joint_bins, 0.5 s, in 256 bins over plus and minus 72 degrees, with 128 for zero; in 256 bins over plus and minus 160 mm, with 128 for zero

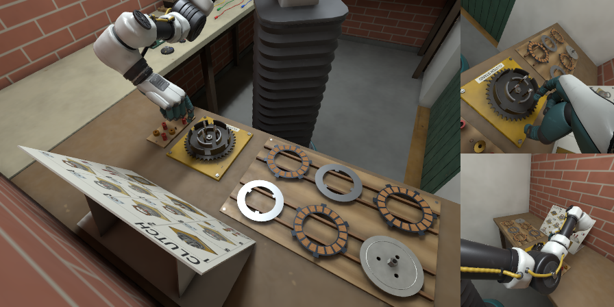R joints 35 41 73 72 -102 -69, 489 -430 121, 0 0 -100, 37 93 0, 24, tips 15 17 125, 21 78 125, 6 35 76, -9 33 67, -20 32 67. Torso joints 424. Base. Camera 1002 -271 558, -65 -3 -76, 3 100 -6

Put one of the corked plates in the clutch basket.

128 128 127 128 128 127 64 128 128 128 128 128 128 128 128 128 128 128 128 128 128 128 128 160 244 130
